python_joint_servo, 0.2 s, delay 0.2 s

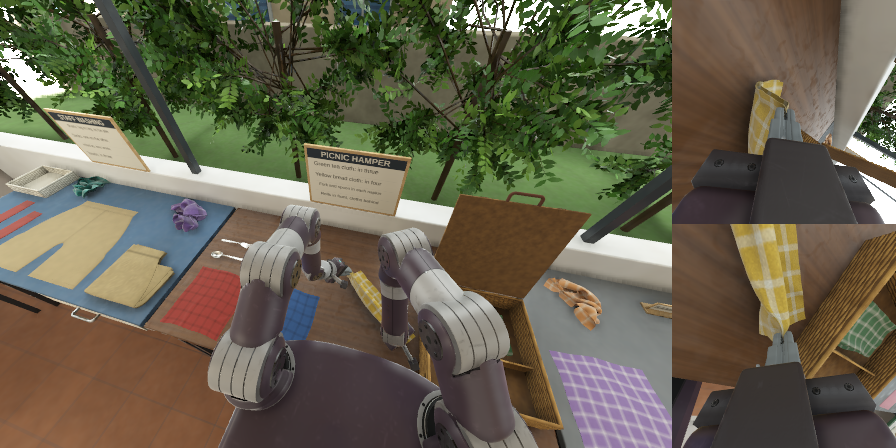R joints -31 50 38 116 36 -35 -49, 299 -134 110, 26 -24 -94, 69 -63 35, 3. L joints 3 61 33 87 -44 -45 89, 505 100 107, 52 -47 -71, 53 -48 70, 3. Torso joints 882. Base. Head 15 48. Camera 19 21 956, 64 17 -75, 26 -97 0
right.servo_j([-0.539, 0.864, 0.655, 2.023, 0.631, -0.611, -0.854])
right.gripper.move(0.003)
left.servo_j([0.045, 1.060, 0.571, 1.520, -0.769, -0.784, 1.558])
left.gripper.move(0.003)
torso.move(0.882)
base.move(0.000, 0.000, 0.000)
head.move(0.262, 0.839)

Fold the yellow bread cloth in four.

right.servo_j([-0.679, 0.953, 0.693, 1.939, 0.650, -0.610, -0.725])
right.gripper.move(0.005)
left.servo_j([0.122, 1.136, 0.610, 1.485, -0.789, -0.850, 1.475])
left.gripper.move(0.006)
